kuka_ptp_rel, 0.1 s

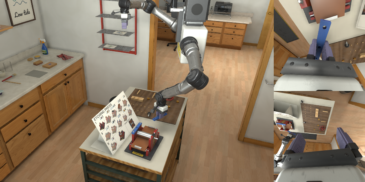R joints 122 21 -99 79 -62 98 -123, 544 -87 699, 0 0 -100, 0 -100 0, 94. L joints -22 85 -29 121 53 -51 86, 239 451 180, 1 -1 -100, 66 -75 2, 19. Torso joints 748. Base. Camera 345 1841 1195, 4 -86 -50, -100 -5 1

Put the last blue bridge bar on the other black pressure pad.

L: PTP_REL {A1 -0.11, A2 1.92, A3 0.06, A4 -3.01, A5 4.40, A6 2.65, A7 -0.30}
L: GRIP(0.1)
